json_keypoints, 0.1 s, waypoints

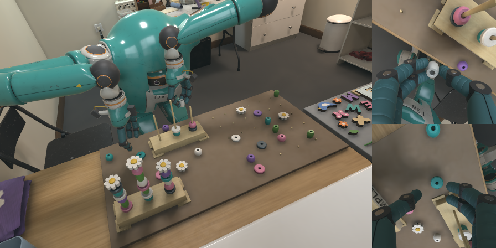R 363 -262 102, -1 0 -100, -83 56 1, 38, tips 0 -28 146, 12 27 147, -12 27 147. L 305 -32 108, 1 0 -100, 30 -95 1, 13, tips 0 15 145, 12 -16 147, -12 -13 146. Base. Camera 909 -345 581, -67 35 -65, 55 83 -12
{"right": {"points": [364.6, -261.5, 221.5, 387.0, -278.0, 101.3, 339.2, -245.3, 101.8], "thumb": [0.0, -28.0, 145.9], "index": [11.5, 27.0, 146.7], "middle": [-11.5, 26.9, 146.6]}, "left": {"points": [304.2, -31.6, 228.1, 309.8, -47.8, 108.2, 300.0, -16.4, 108.0], "thumb": [0.0, 15.1, 145.0], "index": [11.5, -16.3, 146.6], "middle": [-11.5, -13.3, 146.2]}, "base": [0.0, 0.0, 0.000]}

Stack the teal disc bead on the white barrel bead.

{"right": {"points": [364.2, -250.0, 187.4, 386.4, -265.6, 67.0, 338.5, -232.7, 67.9], "thumb": [0.0, -28.1, 145.9], "index": [11.5, 27.5, 146.7], "middle": [-11.5, 27.4, 146.5]}, "left": {"points": [365.6, -45.0, 301.1, 369.1, -54.5, 181.1, 363.0, -35.4, 181.1], "thumb": [0.0, 11.6, 144.0], "index": [11.5, -13.8, 145.9], "middle": [-11.5, -10.5, 145.2]}, "base": [0.1, -0.4, 0.000]}
